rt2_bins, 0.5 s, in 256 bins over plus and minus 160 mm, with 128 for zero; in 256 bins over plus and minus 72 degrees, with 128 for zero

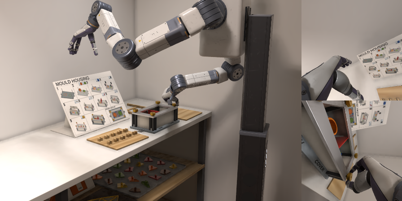R 354 -300 109, -19 -68 -71, 97 -25 -1, 13, tips 15 28 125, 15 66 126, 6 45 63, -10 43 56, -22 42 51. L 671 100 427, 0 0 -100, -100 5 0, 96, tips 15 12 123, 21 -106 124, 4 -106 125, -13 -107 122, -28 -104 102. Base. Camera -273 1722 666, 34 -91 -25, -94 -35 0

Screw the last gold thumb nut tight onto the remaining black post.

0 128 128 139 128 128 128 183 128 121 128 128 135 128 128 128 134 128 126 133 128 126 133 128 128 128 128 128 128 0 128 128 128 128 128 128 128 128 128 128 128 128 128 128 128 128 128 128
